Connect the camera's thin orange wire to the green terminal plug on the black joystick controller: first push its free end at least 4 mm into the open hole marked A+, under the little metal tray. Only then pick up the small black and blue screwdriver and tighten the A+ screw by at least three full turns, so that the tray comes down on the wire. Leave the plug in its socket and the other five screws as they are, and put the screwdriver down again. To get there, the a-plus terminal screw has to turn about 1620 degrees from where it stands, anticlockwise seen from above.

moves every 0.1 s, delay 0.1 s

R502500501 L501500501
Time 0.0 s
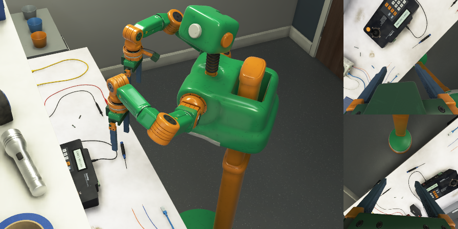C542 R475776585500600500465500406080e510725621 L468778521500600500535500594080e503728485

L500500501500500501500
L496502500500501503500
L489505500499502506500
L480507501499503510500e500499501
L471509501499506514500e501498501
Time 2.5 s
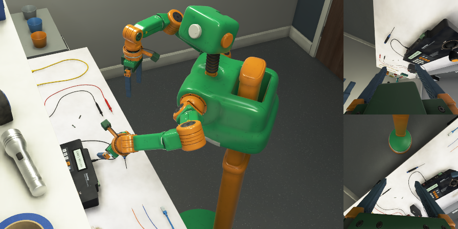C542 R475776585500600500465500406080e510725621 L458796521465575556430519431080e526730480

L536529445475522499500e513505498
L534524453480518497500e510505499
L530519462484515496500e508505499
L524513472488511496500e506504499
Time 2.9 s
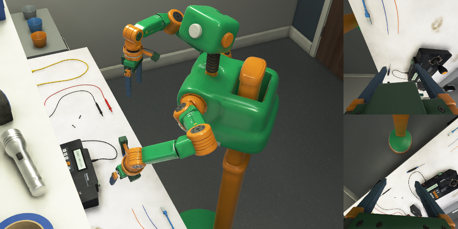C542 R475776585500600500465500406080e510725621 L473808500479590538413501451080e532733479

L516508482493507497500e503502499
L508503492496503498500e500500500
L503501498
hold
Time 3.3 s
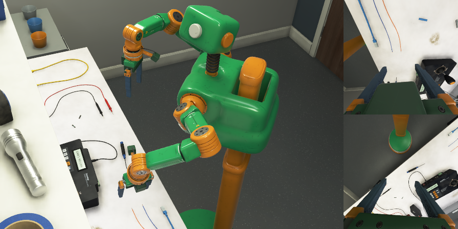C542 R475776585500600500465500406080e510725621 L478811494486594531409500459080e533733479

hold
hold
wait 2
L503499501
hold
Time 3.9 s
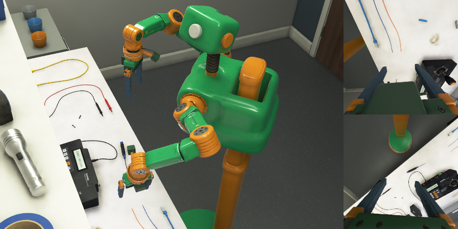C542 R475776585500600500465500406080e510725621 L478811494486594531409500459080e533733479

hold
hold
L501505500500500500478
L501511500500500500460
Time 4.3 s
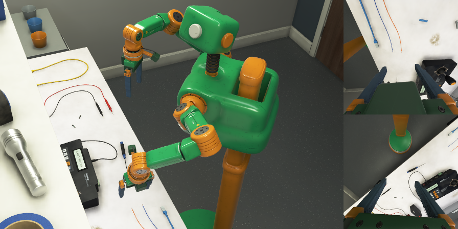C542 R475776585500600500465500406080e510725621 L479811494486594531409500459079e533733479

L501519500500500500467
L501527500500499501467
L501532500
L501534500
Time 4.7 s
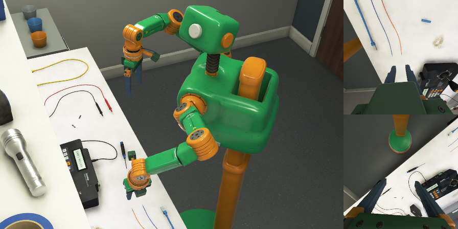C542 R475776585500600500465500406080e510725621 L478821494486594531409500458015e529737477

L501532500
L502528500
L502521500
L502514500
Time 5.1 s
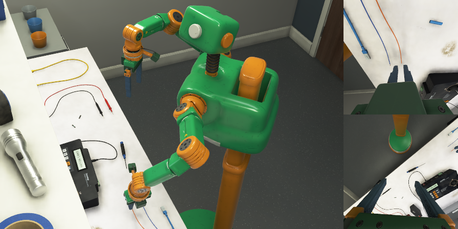C542 R475776585500600500465500406080e510725621 L478834493486594531409500458015e523743475

L501509500
L501507500500499500500
L501505500
L501502501
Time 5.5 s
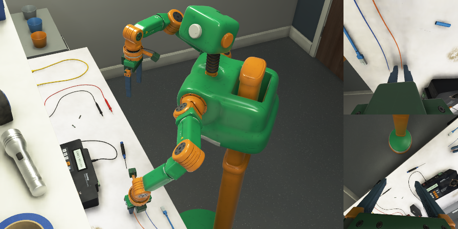C542 R475776585500600500465500406080e510725621 L478839493485594531410500457015e521744475

L501502501
hold
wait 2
L501501501500500500485
hold
